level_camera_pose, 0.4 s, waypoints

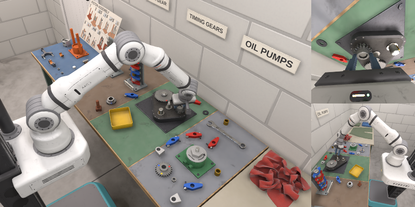R 140 934 994, -10 90 43, -98 0 -22, 37. Base. Camera 1009, 1 68 73, 100 -1 0
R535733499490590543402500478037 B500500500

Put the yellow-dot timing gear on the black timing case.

R535736499490590543402500478028
